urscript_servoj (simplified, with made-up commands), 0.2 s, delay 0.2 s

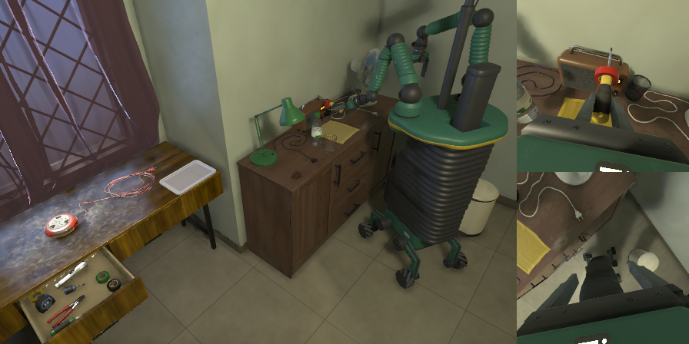R joints -14 1 7 117 0 62 21, 375 -80 1144, 0 0 -100, 0 -100 0, 110. L joints -14 45 -24 141 14 -55 20, 509 352 966, 74 41 -53, 49 -87 0, 32. Torso joints 709. Base. Camera -1316 1426 2002, 78 -22 -59, -31 -95 -6
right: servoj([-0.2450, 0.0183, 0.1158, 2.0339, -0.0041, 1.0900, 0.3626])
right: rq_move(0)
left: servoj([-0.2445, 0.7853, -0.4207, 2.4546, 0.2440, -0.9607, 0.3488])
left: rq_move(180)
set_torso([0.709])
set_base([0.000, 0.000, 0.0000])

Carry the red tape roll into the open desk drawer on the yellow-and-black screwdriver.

right: servoj([-0.2454, 0.0082, 0.1162, 2.0427, -0.0032, 1.0889, 0.3629])
left: servoj([-0.2467, 0.7826, -0.4210, 2.4641, 0.2457, -0.9719, 0.3497])
left: rq_move(255)
set_base([-0.051, 0.001, 0.0019])
